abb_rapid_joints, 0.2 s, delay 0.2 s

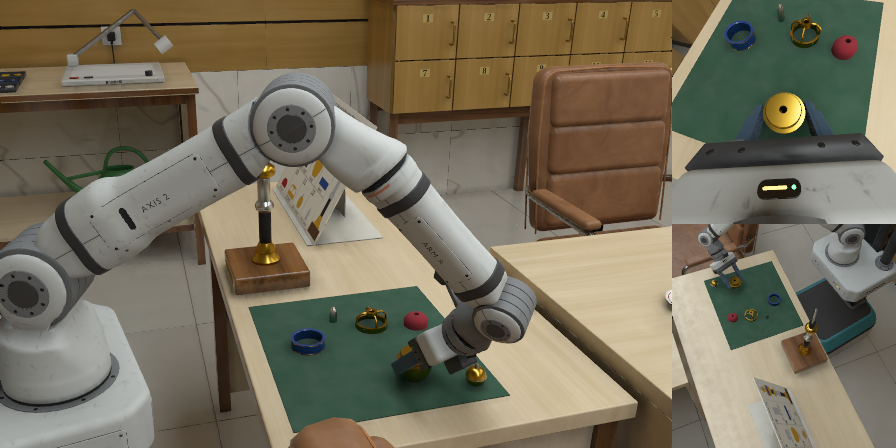R joints 29 52 86 34 77 32, 568 -139 36, -13 69 -71, 98 18 -1, 58. Torso joints 381. Camera 20 -939 651, 42 83 -37, 89 -45 1
MoveAbsJ [28.7,52.1,86.3,34.1,76.7,32.3], vmax, fine, tool0;
g_MoveTo 57.5;
Set_torso [381.1];

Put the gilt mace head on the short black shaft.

MoveAbsJ [27.3,46.6,89.3,34.5,78.2,34.6], vmax, fine, tool0;
g_MoveTo 47.9;
